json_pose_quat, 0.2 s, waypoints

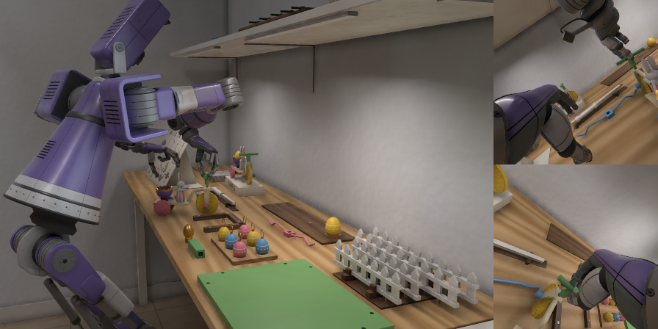R 433 -44 153, -21 -16 -96, 62 -78 0, 8, tips 15 34 124, 23 58 125, 6 57 126, -10 43 56. L 448 212 135, 34 -24 -91, -75 52 -42, 75, tips 15 -1 124, 24 -92 125, 7 -92 125, -10 -40 66. Base. Camera -693 -1309 476, 72 68 -17, 69 -73 0
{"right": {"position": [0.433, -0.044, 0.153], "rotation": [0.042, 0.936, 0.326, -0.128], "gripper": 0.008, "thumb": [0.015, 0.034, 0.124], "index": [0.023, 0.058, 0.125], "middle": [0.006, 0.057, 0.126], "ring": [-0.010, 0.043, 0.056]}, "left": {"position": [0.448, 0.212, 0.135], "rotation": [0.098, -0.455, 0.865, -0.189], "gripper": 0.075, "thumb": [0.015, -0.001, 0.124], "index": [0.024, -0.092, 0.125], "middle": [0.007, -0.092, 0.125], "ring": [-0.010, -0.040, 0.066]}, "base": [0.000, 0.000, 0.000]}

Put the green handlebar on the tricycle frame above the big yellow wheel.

{"right": {"position": [0.433, -0.044, 0.149], "gripper": 0.000, "thumb": [0.015, 0.050, 0.119], "index": [0.022, 0.051, 0.122], "middle": [0.006, 0.049, 0.122]}, "left": {"position": [0.448, 0.212, 0.136], "thumb": [0.015, -0.002, 0.124], "index": [0.024, -0.091, 0.125], "middle": [0.006, -0.092, 0.125]}}
